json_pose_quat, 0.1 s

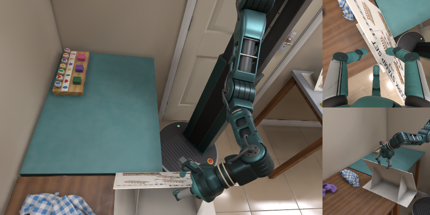R 573 301 283, 14 -32 -94, -99 1 -15, 53, tips 0 -34 153, 31 18 152, -31 18 153. Base. Camera 848 364 919, -49 -42 -77, -78 61 16
{"arm": {"position": [0.573, 0.301, 0.283], "rotation": [0.064, 0.685, -0.706, 0.167], "gripper": 0.053, "thumb": [0.000, -0.034, 0.153], "index": [0.031, 0.018, 0.152], "middle": [-0.031, 0.018, 0.153]}, "base": [0.000, 0.000, 0.000]}

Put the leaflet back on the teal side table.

{"arm": {"position": [0.575, 0.295, 0.267], "rotation": [0.063, 0.685, -0.707, 0.167], "gripper": 0.045, "thumb": [0.000, -0.028, 0.153], "index": [0.027, 0.016, 0.152], "middle": [-0.027, 0.015, 0.153]}}
